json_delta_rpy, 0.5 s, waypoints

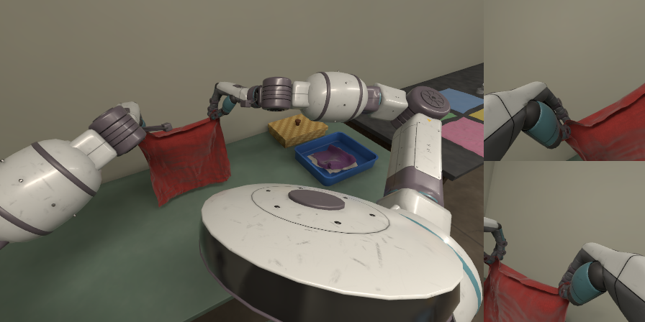R 739 -158 384, 48 41 -78, 86 -3 51, 0, tips 19 52 153, 26 65 155, 6 61 155. L 783 86 383, 49 -8 -87, -86 14 -50, 0, tips 22 -50 151, 31 -70 154, 6 -69 153. Base. Camera 83 150 773, 64 -40 -65, -57 -82 -5

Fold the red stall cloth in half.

{"right": {"position": {"x": -19.5, "y": 2.3, "z": -48.3}, "rotation": {"roll": 0.0, "pitch": 0.2, "yaw": 0.0}, "thumb": {"thumb_x": 5.6, "thumb_y": 25.8, "thumb_z": -10.4}, "index": {"index_x": 3.0, "index_y": -21.9, "index_z": -9.2}, "middle": {"middle_x": 0.9, "middle_y": -8.3, "middle_z": -4.6}}, "left": {"position": {"x": -19.7, "y": 3.4, "z": -47.2}, "thumb": {"thumb_x": 1.5, "thumb_y": -19.1, "thumb_z": -7.7}, "index": {"index_x": -1.8, "index_y": 13.9, "index_z": -5.7}, "middle": {"middle_x": 0.2, "middle_y": 5.7, "middle_z": -2.7}}, "base": {"forward": 0.1, "left": 0.2, "turn_left": 0.0}}
